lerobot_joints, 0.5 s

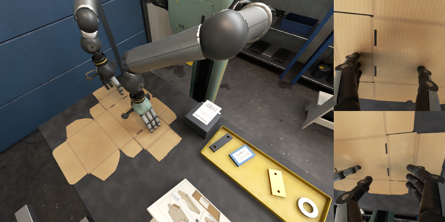R joints 117 35 -122 106 -61 21 -109, 521 -155 80, -1 15 -99, 0 -99 -15, 78, tips 0 -49 145, 23 47 147, 0 47 147, -23 47 147. L joints 110 12 -122 97 -60 16 -97, 523 51 17, 1 1 -100, -1 -100 -1, 126, tips 0 76 145, 23 -74 147, 0 -74 146, -23 -74 146. Torso joints 712. Base. Camera 707 421 632, -38 -42 -82, -69 72 -5
{"right_j1.pos": 117.4, "right_j2.pos": 34.9, "right_j3.pos": -121.6, "right_j4.pos": 106.1, "right_j5.pos": -61.4, "right_j6.pos": 20.8, "right_j7.pos": -109.0, "right_grip.pos": 62, "right_thumb_x.pos": 0.0, "right_thumb_y.pos": -49.0, "right_thumb_z.pos": 144.8, "right_index_x.pos": 23.0, "right_index_y.pos": 47.2, "right_index_z.pos": 146.7, "right_middle_x.pos": 0.0, "right_middle_y.pos": 46.9, "right_middle_z.pos": 146.7, "right_ring_x.pos": -23.0, "right_ring_y.pos": 46.9, "right_ring_z.pos": 146.7, "left_j1.pos": 110.3, "left_j2.pos": 11.9, "left_j3.pos": -122.2, "left_j4.pos": 96.9, "left_j5.pos": -60.4, "left_j6.pos": 15.8, "left_j7.pos": -96.7, "left_grip.pos": 100, "left_thumb_x.pos": 0.0, "left_thumb_y.pos": 75.9, "left_thumb_z.pos": 144.9, "left_index_x.pos": 23.0, "left_index_y.pos": -74.0, "left_index_z.pos": 147.0, "left_middle_x.pos": 0.0, "left_middle_y.pos": -74.2, "left_middle_z.pos": 146.5, "left_ring_x.pos": -23.0, "left_ring_y.pos": -74.3, "left_ring_z.pos": 146.5, "t1.pos": 711.5, "forward.pos": 0.0, "left.pos": 0.0, "turn_left.pos": 0.0}

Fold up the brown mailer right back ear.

{"right_j1.pos": 109.5, "right_j2.pos": 23.2, "right_j3.pos": -126.9, "right_j4.pos": 74.6, "right_j5.pos": -59.4, "right_j6.pos": 30.0, "right_j7.pos": -125.8, "right_grip.pos": 62, "right_thumb_x.pos": 0.0, "right_thumb_y.pos": -49.6, "right_thumb_z.pos": 145.2, "right_index_x.pos": 23.0, "right_index_y.pos": 47.6, "right_index_z.pos": 146.7, "right_middle_x.pos": 0.0, "right_middle_y.pos": 46.6, "right_middle_z.pos": 146.7, "right_ring_x.pos": -23.0, "right_ring_y.pos": 46.4, "right_ring_z.pos": 146.7, "left_j1.pos": 109.3, "left_j2.pos": 11.8, "left_j3.pos": -122.6, "left_j4.pos": 96.6, "left_j5.pos": -59.8, "left_j6.pos": 15.2, "left_j7.pos": -96.5, "left_grip.pos": 93, "left_thumb_x.pos": 0.0, "left_thumb_y.pos": 71.8, "left_thumb_z.pos": 146.8, "left_index_x.pos": 23.0, "left_index_y.pos": -70.2, "left_index_z.pos": 147.8, "left_middle_x.pos": 0.0, "left_middle_y.pos": -68.3, "left_middle_z.pos": 149.3, "left_ring_x.pos": -23.0, "left_ring_y.pos": -66.2, "left_ring_z.pos": 149.4, "t1.pos": 711.9, "forward.pos": -0.1, "left.pos": 0.0, "turn_left.pos": 0.0}
